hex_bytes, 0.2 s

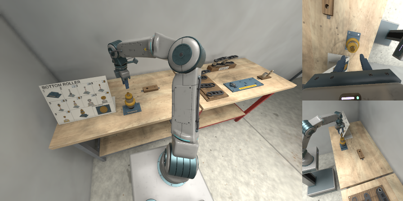R -168 430 517, 0 100 -1, 52 0 -85, 45. Base. Camera 699, 0 75 66, 100 0 0

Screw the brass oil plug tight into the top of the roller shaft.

7FA7FE773800800800986800800800
